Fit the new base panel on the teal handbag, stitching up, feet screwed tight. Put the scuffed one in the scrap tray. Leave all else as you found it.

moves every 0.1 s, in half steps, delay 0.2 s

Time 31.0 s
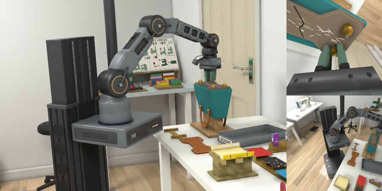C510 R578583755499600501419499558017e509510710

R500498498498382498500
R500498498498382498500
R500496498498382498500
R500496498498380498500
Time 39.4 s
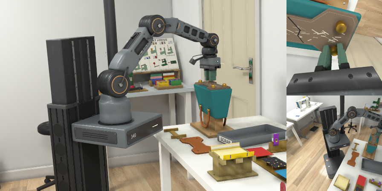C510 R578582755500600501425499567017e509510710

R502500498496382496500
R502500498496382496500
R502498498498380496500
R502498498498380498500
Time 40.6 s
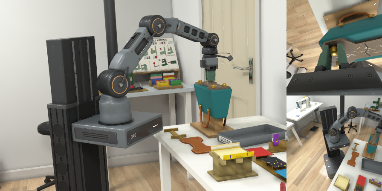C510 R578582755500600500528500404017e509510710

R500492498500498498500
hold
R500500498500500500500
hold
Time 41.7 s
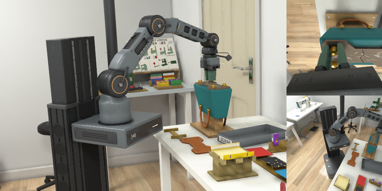C510 R578582755500600500540501408017e509510711

R500496498500504500507
R502492498500506498500
R502492498500508498500
R500498500500512500500
R500500502500530500500
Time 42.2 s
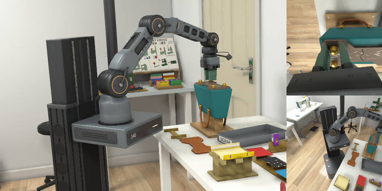C510 R578581755500600500536500407024e509510710

R500500500500556500500
R498500500500582500500
R500502500500598500500
R500502500502606500500
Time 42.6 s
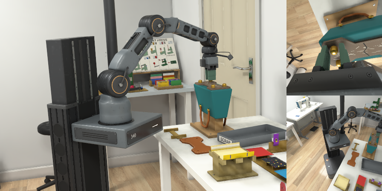C510 R578581755500600500506500400024e509510710

R500500498502608500500
R500500498502608500500
R500502500500608500500
R500502500500608500500
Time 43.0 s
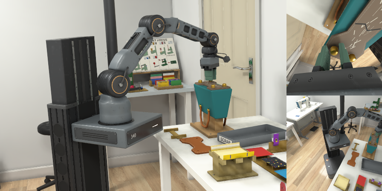C510 R578582755500600500426500433024e509510710

R500500500502608500500
R500500500502608500500
R500500500502608500500
R500502500500608500500
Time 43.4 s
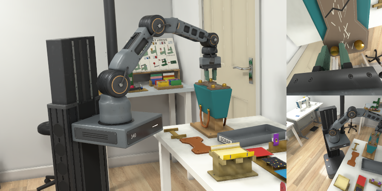C510 R578582755500600500400500497024e509510710

R500502500500604500500
R500500500502590500500
R500500500502570500500
R500500498500538500500
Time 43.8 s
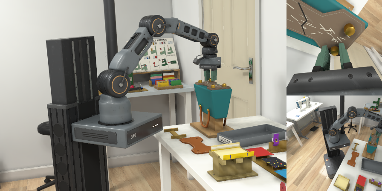C510 R578582755500600500433500574024e509510711

R500500500500512500500
R500500500500502500500
hold
R500500500500498500475
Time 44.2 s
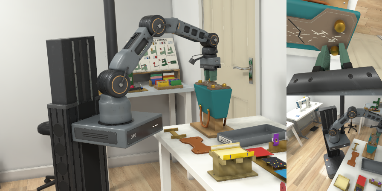C510 R578582755500600500447500585024e509510711

R498500500500496500500
R498500500500494500500
R500500500500494500500
R500500500500490500500
R500500498500468500500
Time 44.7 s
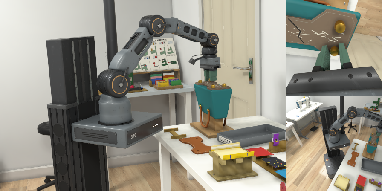C510 R578582755500600500444500583021e509510711

R500500498500444500500
R500500498498420500500
R500500498498402500500
R500500500498394500500
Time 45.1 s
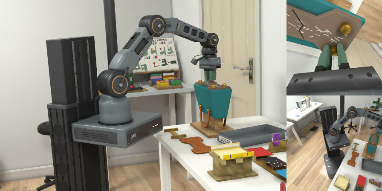C510 R578582755500600500426500568017e509510711

R500500500498392500500
R500500498498392500500
R500500498498392500500
R500500498496392498500
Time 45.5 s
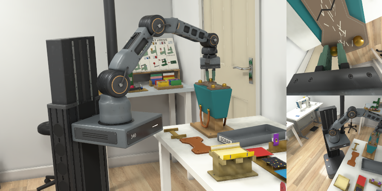C510 R578582755500600501401500487017e509510710

R500498498496392498500
R500496498498392500500
R500496498498392500500
R500494498498392500500
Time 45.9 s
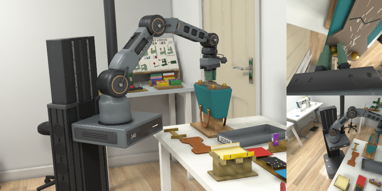C510 R578582755500600500441501419017e509510710

R500492498498394500500
R500492498496410498500
R500492498496432498500
R500492498498460498500
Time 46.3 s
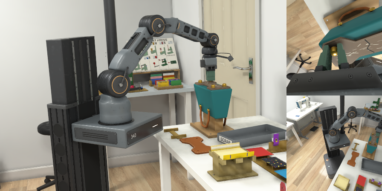C510 R578582755500600501508501400017e509510710

hold
hold
hold
R500498498500500500500
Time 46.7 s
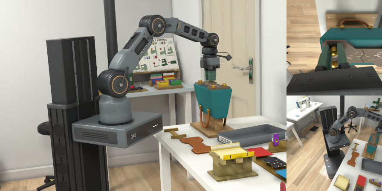C510 R578582755500600501540501408017e509510710

hold
hold
hold
R500500498
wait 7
R500496498498504500510
R500494498498506498507
R500492498498508498500
R500492498498512498500
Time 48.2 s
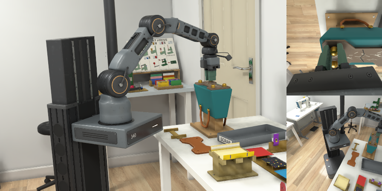C510 R578582755500600501538501408017e509510710

R500492498500532498500
R500494498500556500500
R500494498500580500500
R500494498500598498500
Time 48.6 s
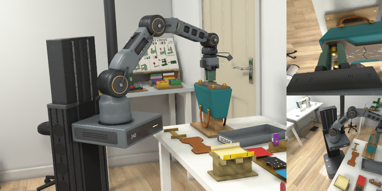C510 R578582755500600500515500401017e509510710

R498500500500606500500
R500504500500608500500
R500504500502608500500
R500502500502608500500
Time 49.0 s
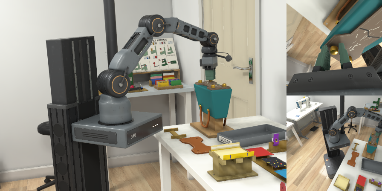C510 R578581755500600500442500419024e509510710

R500500500502608500500
R500502498500608500500
R498502498500608500500
R500500500502608500500
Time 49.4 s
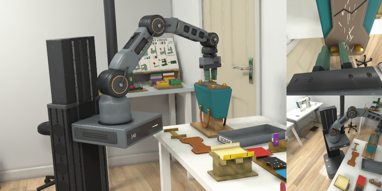C510 R578582755501600500401501487024e509510710

R500500500502610500500
R500500500502606500500
R500502500502590500500
R500502500502568500500
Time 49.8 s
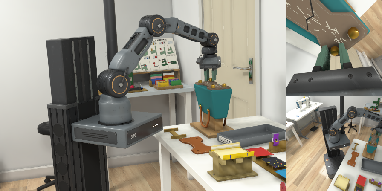C510 R578582755500600500422500563024e509510711

R500500500500538500500
R500498500500514500500
hold
R500500498
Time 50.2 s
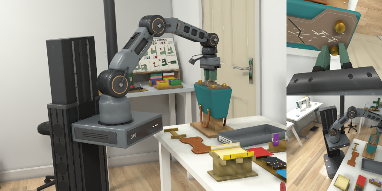C510 R578582755500600500447500585024e509510711

R500500498500498500476
R500500500500496500500
R500500500500494500500
R500502498500494500500
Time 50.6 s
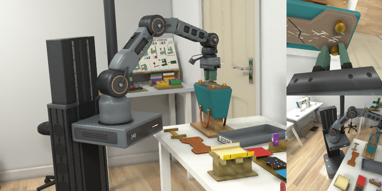C510 R578582755501600500446500584023e509510710

R500502498500488500500
R500502498498468500500
R500502498498444500500
R500502498498420500500
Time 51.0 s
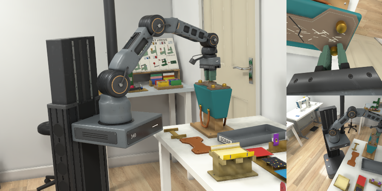C510 R578582755500600500435500576017e509510711

R500502498498402500500
R500502498498392500500
R500502498496392500500
R500502498496392500500
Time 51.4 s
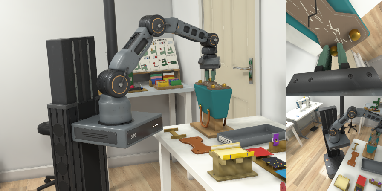C510 R578582755500600501402500517017e509510710

R500500498498392498500
R500500498498392500500
R500498498498392500500
R500498498498392498500
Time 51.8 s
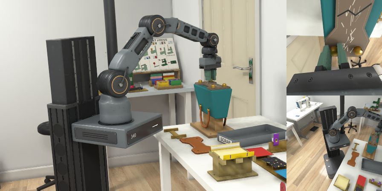C510 R578582755500600500420500440017e509510710

R500496498498392498500
R500494498498392500500
R500494498498394500500
R500494498498410498500
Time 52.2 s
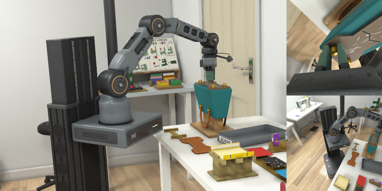C510 R578582755500600501478501402017e509510710

R500494498498430498500
R500494498498460498500
hold
R500496498
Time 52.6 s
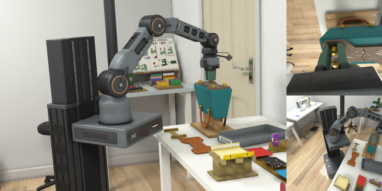C510 R578582755500600501539501408017e509510710

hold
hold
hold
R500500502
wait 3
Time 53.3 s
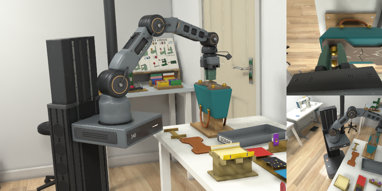C510 R578581755500600500540500408017e508510710

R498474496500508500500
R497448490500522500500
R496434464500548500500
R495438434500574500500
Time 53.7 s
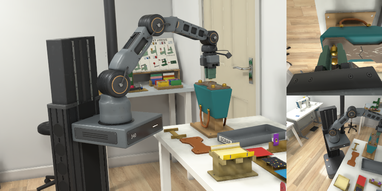C510 R578576754501600500532500405018e507508709

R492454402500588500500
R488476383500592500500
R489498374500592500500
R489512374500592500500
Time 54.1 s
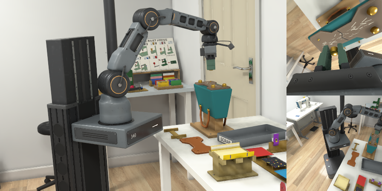C510 R576566735501600500471500404018e500500699

R489522376500592500500
R489530376500594500500
R489538378500594500500
R490542382500592500500
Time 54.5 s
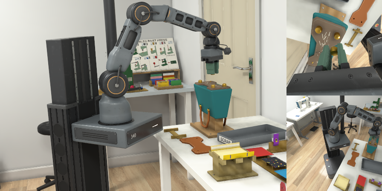C510 R574570708501600500416500445017e494496689

R490548384500592500500
R490552384500594500500
R490558386500594500500
R493562390500592500500
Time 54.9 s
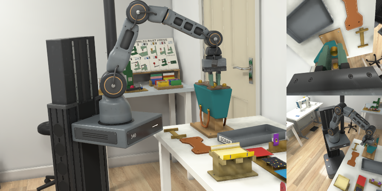C510 R572579686500600500400500504017e493495684

R493568394500592500500
R491572396500594500500
R492580400500594500500
R494586406498592498500
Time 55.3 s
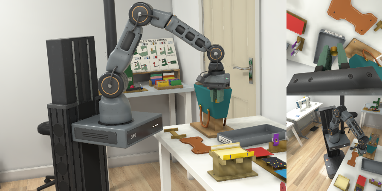C510 R570592662500600501427500568017e498497676

R495594416498592498500
R494600424500592500500
R496608438500590500500
R499612454500584498500
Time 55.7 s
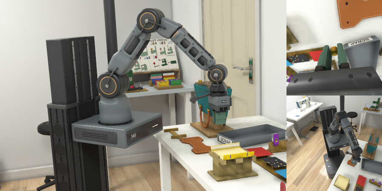C510 R568614640500600500497500600017e510507663

R499598474500558498500
R501578488500530498500
R502554498500512500500
R500534500500504500500
